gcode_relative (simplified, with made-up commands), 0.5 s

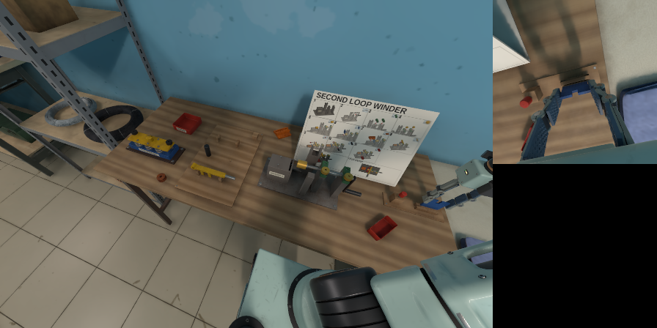R 473 -375 70, 1 -1 -100, 1 -100 1, 55. Base. Camera -10 160 642, 56 21 -80, 34 -94 0

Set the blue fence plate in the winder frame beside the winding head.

G91 G1 X-5.7 Y77.3 Z83.0 A0.3 B0.1 C14.1 S45.5
